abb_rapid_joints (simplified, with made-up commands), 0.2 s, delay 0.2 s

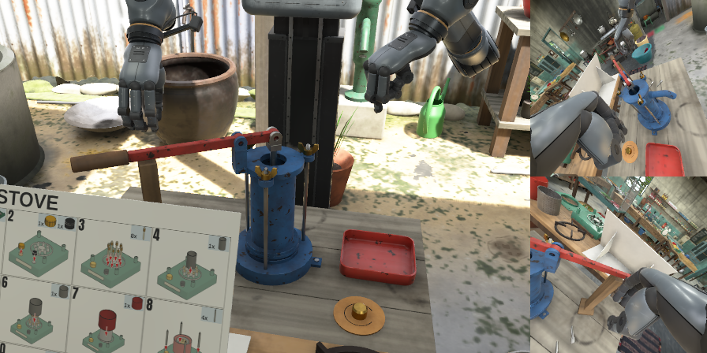R joints 90 89 -117 133 34 -43 88, 523 -223 308, -1 1 -100, 100 7 -1, 27, tips 17 26 123, 25 68 124, 6 70 124, -15 72 121. L joints 10 39 -4 132 63 -91 -15, 475 190 345, 1 1 -100, -55 84 0, 0, tips 25 -43 81, 24 -48 124, 6 -44 75, -13 -40 67. Torso joints 673. Base. Camera 1312 126 685, -85 -15 -51, -17 98 0
T_ROB_R: MoveAbsJ [90.3,88.8,-116.6,132.5,34.3,-43.1,87.6], v10, fine, tool0;
T_ROB_R: g_MoveTo 26.5;
T_ROB_R: Set_thumb [17.2,26.0,123.0];
T_ROB_R: Set_index [25.5,68.2,124.2];
T_ROB_R: Set_middle [5.6,69.8,124.3];
T_ROB_R: Set_ring [-14.8,71.5,121.0];
T_ROB_L: MoveAbsJ [10.0,39.2,-4.4,131.7,62.7,-90.8,-15.0], v10, fine, tool0;
T_ROB_L: g_MoveTo 0.0;
T_ROB_L: Set_thumb [24.6,-43.1,80.8];
T_ROB_L: Set_index [23.5,-47.8,124.0];
T_ROB_L: Set_middle [5.6,-43.9,74.9];
T_ROB_L: Set_ring [-13.1,-39.9,67.1];
Set_torso [673.3];
Set_base [0.0,0.0,0.0];

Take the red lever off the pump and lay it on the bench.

T_ROB_R: MoveAbsJ [97.3,85.0,-116.1,126.2,52.8,-32.4,62.1], v150, fine, tool0;
T_ROB_R: g_MoveTo 31.8;
T_ROB_R: Set_thumb [17.2,22.9,123.1];
T_ROB_R: Set_index [25.5,71.5,124.6];
T_ROB_R: Set_middle [5.6,71.7,124.3];
T_ROB_R: Set_ring [-15.0,71.5,121.0];
T_ROB_L: Set_thumb [25.1,-43.1,80.5];
T_ROB_L: Set_index [23.4,-48.7,124.6];
T_ROB_L: Set_middle [5.6,-44.0,74.9];
T_ROB_L: Set_ring [-13.0,-39.6,67.3];
